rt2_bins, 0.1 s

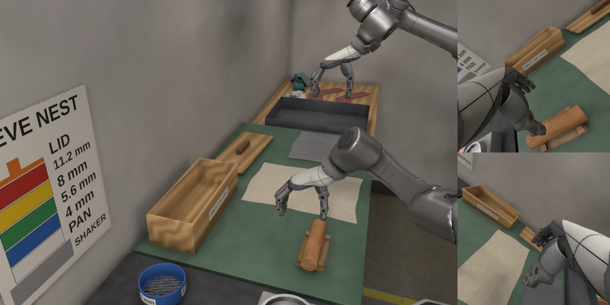R 560 -28 332, 0 0 -100, 100 0 0, 76, tips 11 5 134, 25 97 135, 6 97 135, -11 97 131. L 565 304 120, 0 0 -100, -100 -2 0, 86, tips 10 0 134, 25 -103 136, 6 -102 135, -11 -101 131. Base. Camera 438 1148 710, 33 -83 -45, -93 -36 -2

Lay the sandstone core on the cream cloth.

0 128 118 113 128 128 128 111 129 131 128 128 125 128 128 125 128 128 125 128 126 128 125 128 128 128 64 128 133 127 128 125 127 128 128 128 128 128 128 128 128 128
